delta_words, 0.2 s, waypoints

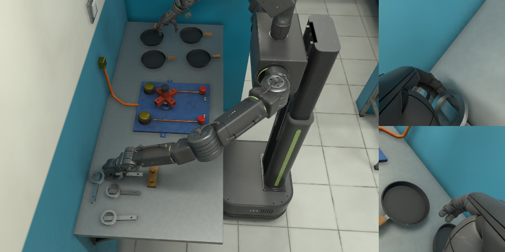R -106 1162 1443, 0 100 0, -98 0 -21, 68, tips 13 -1 105, 20 80 105, 5 80 105, -8 34 55, -18 33 50. L -291 1269 700, 0 100 0, 95 0 -31, 51, tips 12 -8 105, 20 -71 105, 6 -72 105, -8 -34 53, -18 -33 48. Base. Camera 1279, 0 81 59, 100 0 0

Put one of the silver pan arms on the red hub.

R right 0 tipaway 0 close 1t500499500i500500500m500500500r500500500l500500500 L right 10 up 33 away 22 tipaway 0 close 15t502473495i499517498m500513498r500500498l501500497 B500500500
